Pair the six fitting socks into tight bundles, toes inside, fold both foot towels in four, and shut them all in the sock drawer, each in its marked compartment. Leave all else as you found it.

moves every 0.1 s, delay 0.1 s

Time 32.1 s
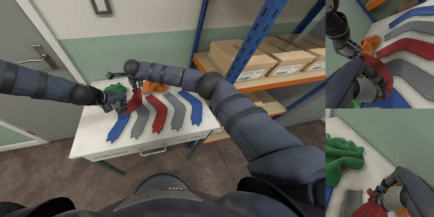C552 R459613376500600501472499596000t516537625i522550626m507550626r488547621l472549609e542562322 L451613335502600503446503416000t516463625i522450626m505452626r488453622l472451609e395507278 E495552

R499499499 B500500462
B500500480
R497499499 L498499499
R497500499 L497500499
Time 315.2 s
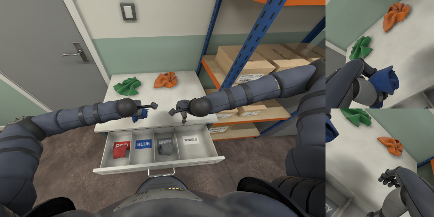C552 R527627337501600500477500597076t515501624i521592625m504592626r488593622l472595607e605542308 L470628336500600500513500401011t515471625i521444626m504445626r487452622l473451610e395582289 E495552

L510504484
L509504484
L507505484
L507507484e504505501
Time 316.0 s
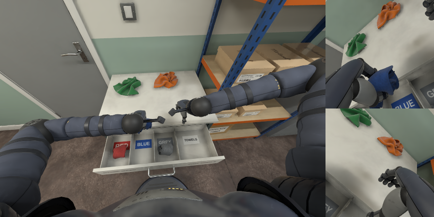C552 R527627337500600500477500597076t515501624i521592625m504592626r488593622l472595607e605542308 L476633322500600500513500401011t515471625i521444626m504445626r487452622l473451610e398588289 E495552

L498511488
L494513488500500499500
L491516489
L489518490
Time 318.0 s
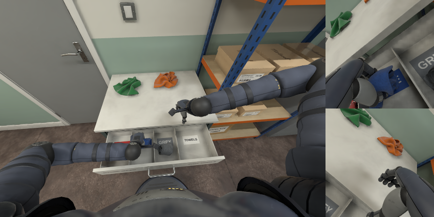C552 R527627337501600500477500597076t515501624i521592625m504592626r488593622l472595607e605542308 L470672311500600501513501401011t515471625i521444626m504445626r487452622l473451610e395602274 E495552

L501510487e502505497
L501511491e503504499
L501511495
L500508497
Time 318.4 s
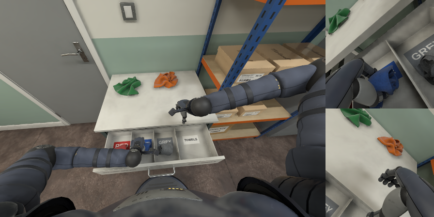C552 R527627337501600500477500597076t515501624i521592625m504592626r488593622l472595607e605542308 L470677306500600501513501401011t515471625i521444626m504445626r487452622l473451610e396604272 E495552

hold
hold
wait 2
Lt499500500i500498500m499496501r499494501l497494501
Lt499513500i500482501m499485501r498478503l495479503
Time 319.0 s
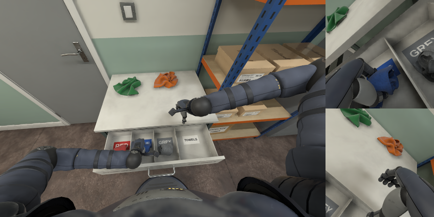C552 R527627337501600500477500597076t515501624i521592625m504592626r488593622l472595607e605542308 L470678306500600501513501401013t515471625i522444627m504444626r487450622l472450610e396604272 E495552

Lt500525500i500468500m500467500r498461501l499464500
Lt500525499i499475499m501474499r500466498l501468498
Li499481498m501485499r502480497l502481496
Lt500506499m500491499r502491498l502489497
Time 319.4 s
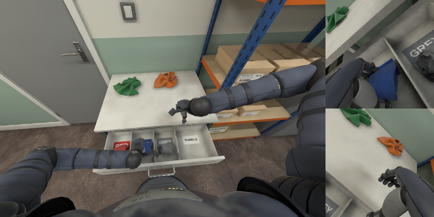C552 R527627337501600500477500597076t515501624i521592625m504592626r488593622l472595607e605542308 L470678306500600501513501401069t515497625i521412626m504413626r486411622l471412610e396604272 E495552

Li500495499l502494498
hold
hold
hold
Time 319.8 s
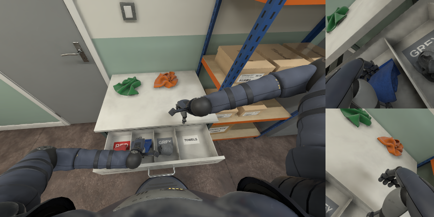C552 R527627337501600500477500597076t515501624i521592625m504592626r488593622l472595607e605542308 L470678306500600501513501401076t515499624i521408625m504407625r487407622l472406607e396604272 E495552

L500499500
hold
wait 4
L500499500
hold
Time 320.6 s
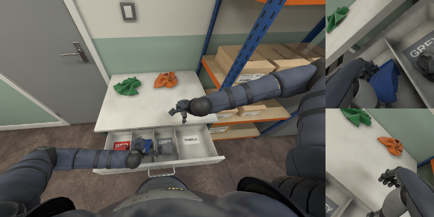C552 R527627337501600500477500597076t515501624i521592625m504592626r488593622l472595607e605542308 L470677306500600501513501401076t515499624i521407625m504407625r487407622l472406607e396604272 E495552

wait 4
L500499500
hold
hold
hold
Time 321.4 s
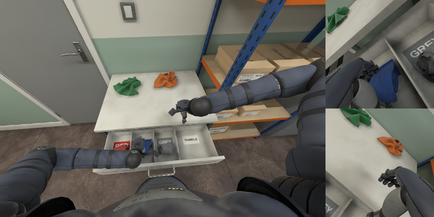C552 R527627337501600500477500597076t515501624i521592625m504592626r488593622l472595607e605542308 L470677306500600501513501401076t515499624i521407625m504407625r487407622l472406607e396604272 E495552

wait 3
L500492500
L500484500
L500481501
L500481500
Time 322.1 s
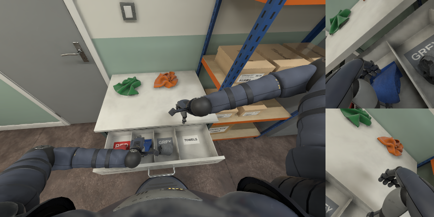C552 R527627337501600500477500597076t515501624i521592625m504592626r488593622l472595607e605542308 L470672306500600501513501401076t515499624i521407625m504407625r487407622l472406607e395603273 E495552

L500480501e498492506
L500480502
L501480502
L500479502
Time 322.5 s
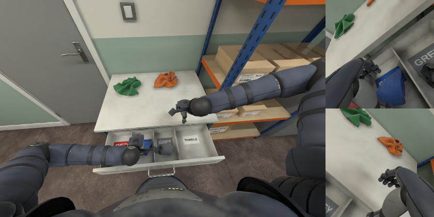C552 R527627337501600500477500597076t515501624i521592625m504592626r488593622l472595607e605542308 L470663306500600501513501401076t515499624i521407625m504407625r487407622l472406607e394599275 E495552

L500478503499500500500
L499477504
L498476507498499500500e498487509
L498476510
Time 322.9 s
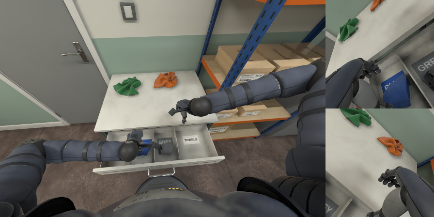C552 R527627337501600500477500597076t515501624i521592625m504592626r488593622l472595607e605542308 L470653308501600499514499401076t515499624i521407625m504407625r487407622l472406607e392595277 E495552

L498476512498500500500
L497476514498500500500
L496478514498499500500
L495480514498499500500
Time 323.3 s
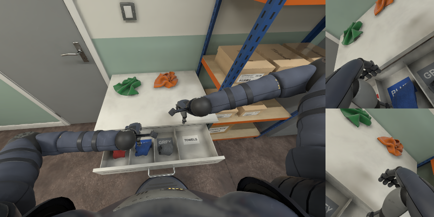C552 R527627337501600500477500597076t515501624i521592625m504592626r488593622l472595607e605542308 L468643314501600496514496401076t515499624i521407625m504407625r487407622l472406607e391590280 E495552

L494482515
L493484515
L491485514500499500500e495486503
L490485514
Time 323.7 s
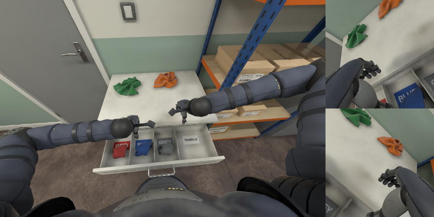C552 R527627337501600500477500597076t515501624i521592625m504592626r488593622l472595607e605542308 L465635320501600495515495401076t515499624i521407625m504407625r487407622l472406607e389584282 E495552

L489485515501499500500
L487486515
L486487515501499501500
L485487515
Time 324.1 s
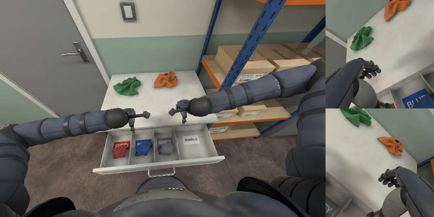C552 R527627337501600500477500597076t515501624i521592625m504592626r488593622l472595607e605542308 L460629327500600496517496401076t515499624i521407625m504407625r487407622l472406607e386579281 E495552

L484488515501499500500
L483489516
L482490515501499500500
L481491515
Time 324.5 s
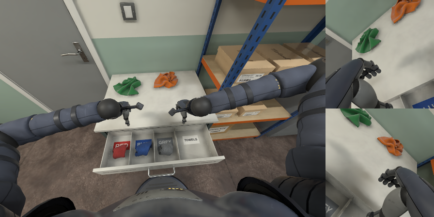C552 R527627337500600500477500597076t515501624i521592625m504592626r488593622l472595607e605542308 L452624334500600497518497402076t515499624i521407625m504407625r487407622l472406607e382575278 E495552

L482492515501499500500
L481493516e492488494
L481494515e493490494
L481495514501499500500e493495492
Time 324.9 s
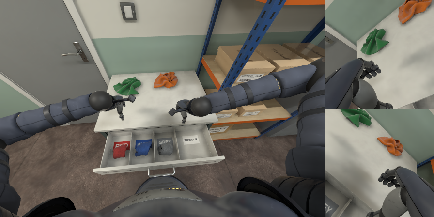C552 R527627337500600500477500597076t515501624i521592625m504592626r488593622l472595607e605542308 L444621341500600498519498402076t515499624i521407625m504407625r487407622l472406607e378571275 E495552

L481496513e494497492
L481497513e495495494
L482498513501500500500
L484498512
